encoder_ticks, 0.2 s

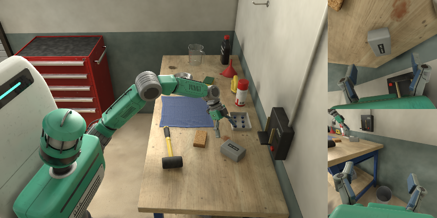R joints 130 85 37 143 -23 14 113, 435 -238 96, 71 69 -12, 68 -72 -12, 116. L joints 141 14 -33 78 51 -56 -89, 616 524 127, 49 -28 -83, 49 87 0, 116. Torso joints 227. Base. Camera 630 -529 1057, -25 76 -61, 96 28 -4
3527,3012,2464,3680,1782,2208,3336,116,3653,2202,1673,2935,2634,1409,1036,116,227,0,0,2048

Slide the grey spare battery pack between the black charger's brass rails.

3527,3012,2464,3680,1782,2209,3337,116,3650,2205,1676,2939,2634,1414,1020,116,227,0,0,2048
